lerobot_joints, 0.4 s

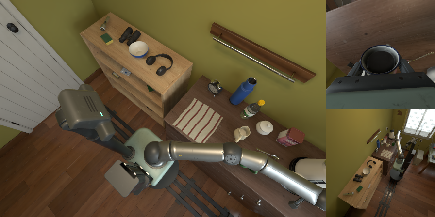R joints 49 63 -54 43 61 82 105, 379 -656 932, 27 -8 -96, 17 99 -4, 80. Torso joints 428. Base. Camera -5 -124 1844, 29 27 -92, 65 -76 -2
{"j1.pos": 49.1, "j2.pos": 62.9, "j3.pos": -53.6, "j4.pos": 43.4, "j5.pos": 61.2, "j6.pos": 81.6, "j7.pos": 105.2, "grip.pos": 73, "t1.pos": 428.4, "forward.pos": 0.0, "left.pos": 0.0, "turn_left.pos": 0.0}

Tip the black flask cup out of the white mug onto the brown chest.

{"j1.pos": 50.0, "j2.pos": 63.0, "j3.pos": -52.9, "j4.pos": 46.2, "j5.pos": 65.5, "j6.pos": 79.0, "j7.pos": 129.8, "grip.pos": 63, "t1.pos": 428.4, "forward.pos": 0.0, "left.pos": 0.1, "turn_left.pos": 0.0}
